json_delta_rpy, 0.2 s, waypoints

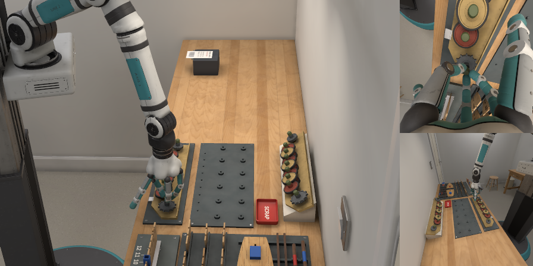R 399 -314 67, 0 0 -100, 64 -77 0, 11, tips 0 -13 147, 102 -33 138, 8 11 147, -8 12 147, -106 -35 135. Base. Camera 293 -1779 1173, 12 84 -52, 99 -17 -4

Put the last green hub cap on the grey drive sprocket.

{"arm": {"position": {"x": 0.1, "y": 0.1, "z": -4.9}, "grip": 0.00, "thumb": {"thumb_x": 0.0, "thumb_y": 4.6, "thumb_z": -2.2}, "index": {"index_x": -0.9, "index_y": 0.7, "index_z": -0.2}, "middle": {"middle_x": -1.9, "middle_y": -2.1, "middle_z": -1.2}, "ring": {"ring_x": 2.1, "ring_y": -4.1, "ring_z": -2.2}, "little": {"little_x": 0.3, "little_y": 0.2, "little_z": 0.4}}}
